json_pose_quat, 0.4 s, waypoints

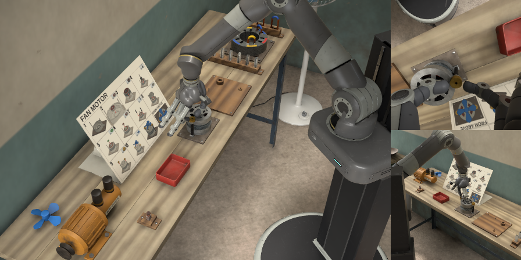R 404 -466 102, 0 0 -100, 98 21 0, 26, tips 0 -26 158, 30 125 157, 0 24 160, -30 122 159. Base. Camera 1038 910 1442, -31 -66 -68, -90 43 -1
{"arm": {"position": [0.404, -0.466, 0.102], "rotation": [0.000, -0.627, -0.779, 0.001], "gripper": 0.026, "thumb": [0.000, -0.026, 0.158], "index": [0.030, 0.125, 0.157], "middle": [0.000, 0.024, 0.160], "ring": [-0.030, 0.122, 0.159]}, "base": [0.000, 0.000, 0.000]}

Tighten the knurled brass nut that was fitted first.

{"arm": {"position": [0.405, -0.466, 0.102], "rotation": [0.001, -0.626, -0.780, 0.001], "gripper": 0.017, "thumb": [0.000, -0.021, 0.158], "middle": [0.000, 0.019, 0.160], "ring": [-0.030, 0.125, 0.157]}}
